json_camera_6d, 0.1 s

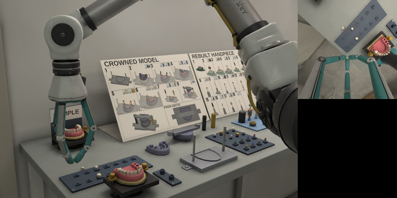R -183 141 758, 0 97 24, 77 16 -62, 4, tips 0 -10 200, 8 6 200, -5 3 199. Base. Camera 417, 1 -97 -25
{"arm": {"position": [-0.183, 0.141, 0.758], "rotation": [0.637, -0.185, 0.748, 0.771, 0.158, -0.617], "gripper": 0.004, "thumb": [0.000, -0.010, 0.200], "index": [0.008, 0.006, 0.200], "middle": [-0.005, 0.003, 0.199]}, "base": [0.000, 0.000, 0.000]}

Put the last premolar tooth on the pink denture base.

{"arm": {"position": [-0.175, 0.141, 0.759], "rotation": [0.478, -0.214, 0.852, 0.878, 0.118, -0.463], "gripper": 0.000, "thumb": [0.000, -0.005, 0.198], "index": [0.003, 0.000, 0.198], "middle": [-0.002, 0.001, 0.198]}, "base": [0.000, 0.000, 0.000]}
